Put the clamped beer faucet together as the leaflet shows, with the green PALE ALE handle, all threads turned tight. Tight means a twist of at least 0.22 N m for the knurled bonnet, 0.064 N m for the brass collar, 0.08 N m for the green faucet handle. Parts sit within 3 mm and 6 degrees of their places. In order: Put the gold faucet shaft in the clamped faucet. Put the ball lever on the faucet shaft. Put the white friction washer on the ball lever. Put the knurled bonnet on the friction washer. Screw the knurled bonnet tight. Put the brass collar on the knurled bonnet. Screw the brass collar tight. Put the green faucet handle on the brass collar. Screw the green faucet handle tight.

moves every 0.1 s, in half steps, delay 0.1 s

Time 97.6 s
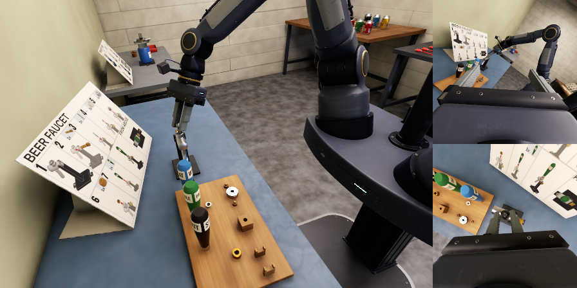C536 R468587390468588466427500568023e548487404 L561532297441507580570456556110e644483293

R504438494498500500500
R507430487496502504500
R510448475487506511500
R511476465478508518500
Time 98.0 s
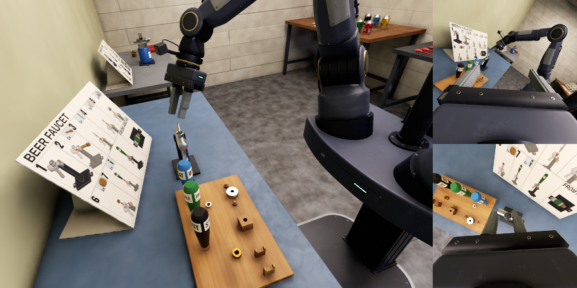C536 R469573387464586463428500569031e557483406 L561532297441507580570456556110e644483293

R514498453474512524500
R519510443476516524500e517490540
R523516444487518517500e510494521
R524518448495518510500
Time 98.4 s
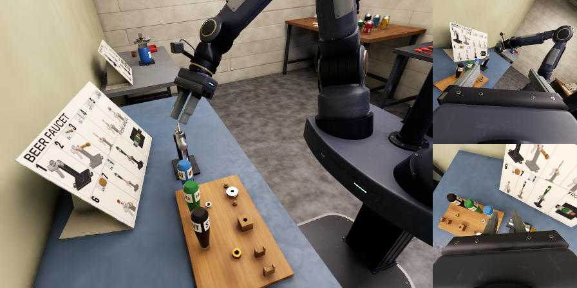C536 R472574377449573454434501575031e560481413 L561532297441507580570456556110e644483293

R524516450499516508500
R526520450504516502500
R530526448508514495500
R531526446511512491500
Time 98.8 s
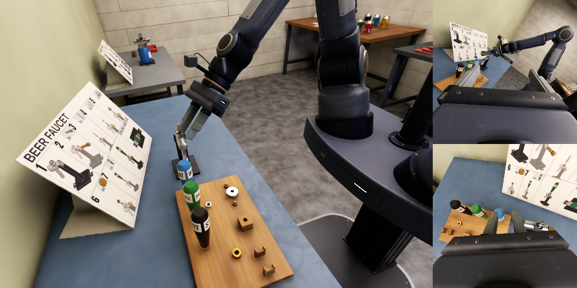C536 R477579366442572462444499583031e560480414 L561532297441507580570456556110e644483293

R531528446511512485500
R528532454512512475500
R525540464512510473500
R523550470508508477500
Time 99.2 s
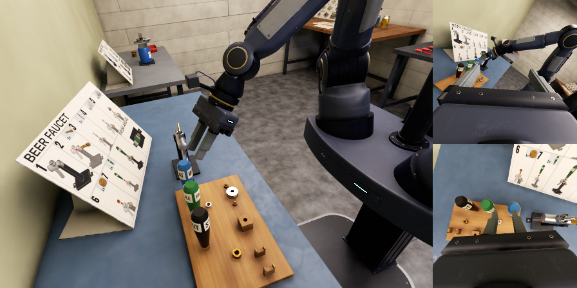C536 R483586355450582473451498587031e571486381 L561532297440507580570456556110e644483293

R518564475503506484500
R513578485
R509586493500500498500
R504590498
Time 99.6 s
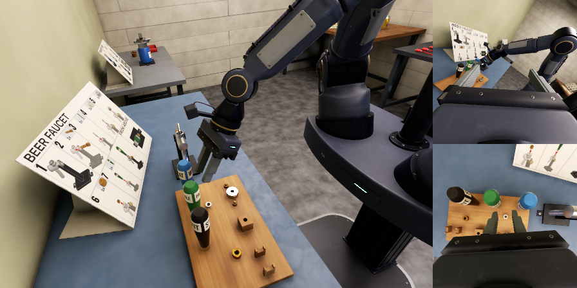C536 R486600350457588478453500589031e569495368 L561532297440507580570456556110e644483293

R502576502
R502556504e438514525
R502530502e462508519
R502514502
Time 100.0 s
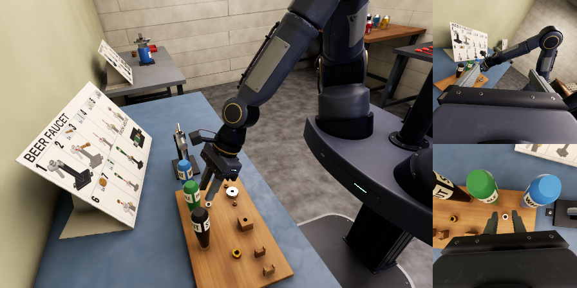C536 R486616350457588478453500588031e553499372 L561532297440507580570456556110e644483293

hold
R502498502
hold
hold
R502512500
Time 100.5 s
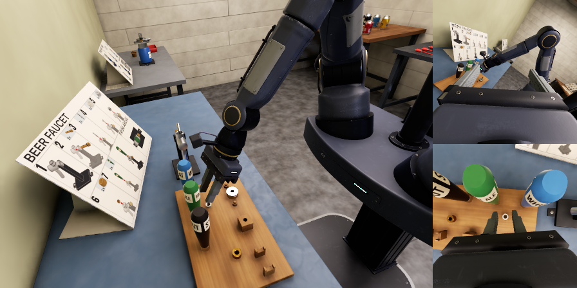C536 R486616350457588477453500588031e553499373 L561532297440507580570456556110e644483293

R502526500
R500534502
R502532502
R502524500
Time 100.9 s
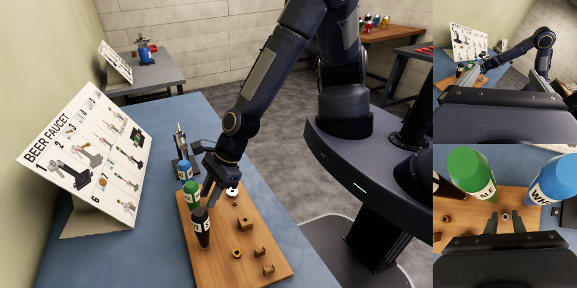C536 R486623350458588477453500588031e550503369 L561532297441507580570456556110e644483293

R500516502
R500508504
R502502502
hold
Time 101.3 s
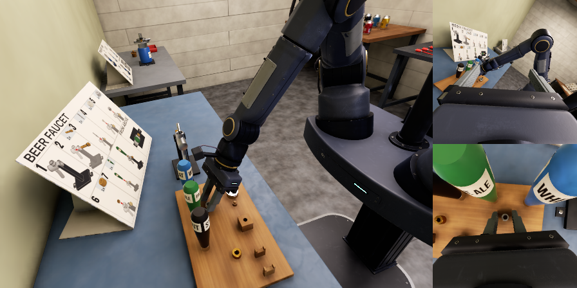C536 R486625350457588477453500588031e551506366 L561532297440507580570456556110e644483293

R502498502500500500469
hold
hold
R502500502
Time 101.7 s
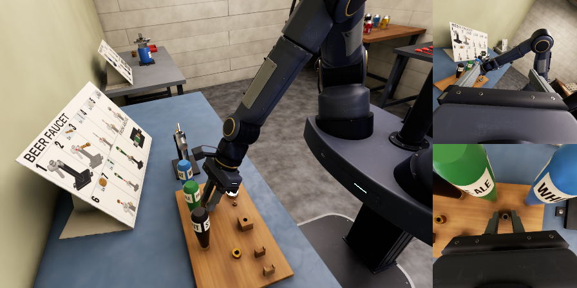C536 R486625350457588477453500588020e551506366 L561532297441507580570456556110e644483293

hold
hold
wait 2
R502480502
R502460504
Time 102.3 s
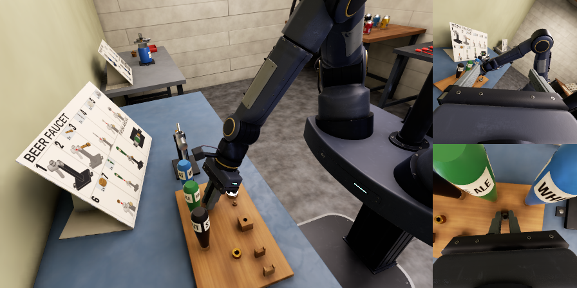C536 R486625350457588477453500588016e551506365 L561532297441507580570456556110e644483293

R501444516e490446575
R500440528e521456538
R503438540e543462518
R507434559e546458528
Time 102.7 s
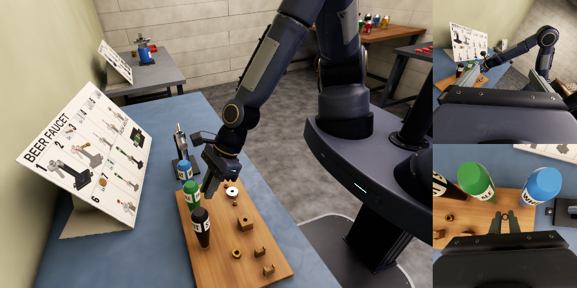C536 R486615353457587477453500588016e551497377 L561532297441507580570456556110e644483293

R506430579e543456540
R499428586
R489428583
R478428576
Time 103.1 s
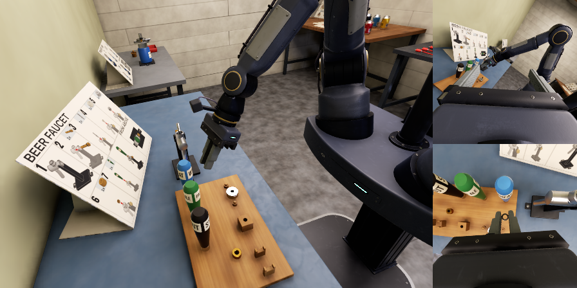C536 R486600367457587477453500588016e560488385 L561532297441507580570456556110e644483293

R466426573
R456428567
R449430562
R445434560
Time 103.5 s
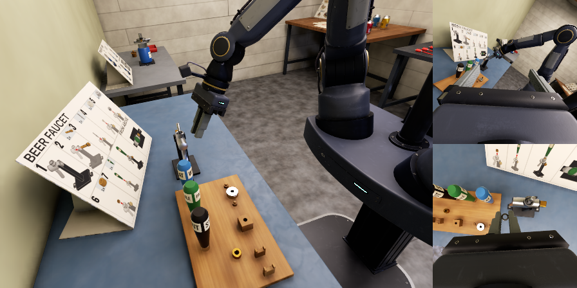C536 R478583384458588477453500588016e564484391 L561532297441507580570456556110e644483293

R454454548
R473490530
R491516511
R502516502
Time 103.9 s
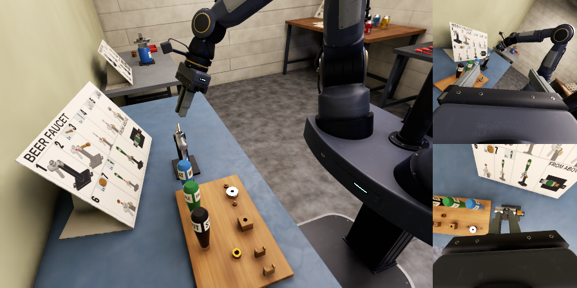C536 R470577392458588477453500588016e560484393 L561532297441507580570456556110e644483293

hold
hold
hold
hold
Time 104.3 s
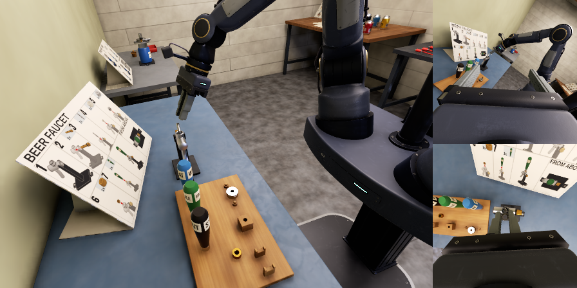C536 R470579392457588478453500588016e560484393 L561532297441507580570456556110e644483293

R488502495
R477508490
R481518492
R492526497
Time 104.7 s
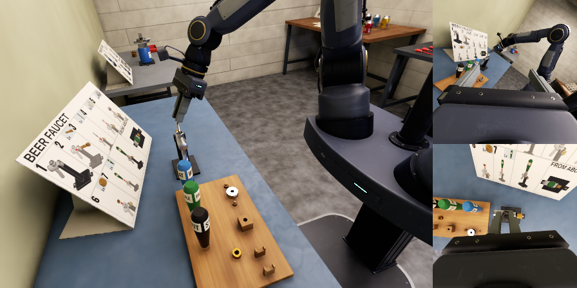C536 R467580390458588478453500588016e558486392 L561532297440507580570456556110e644483293

R500530500
R502536502
R502532502
R502522502
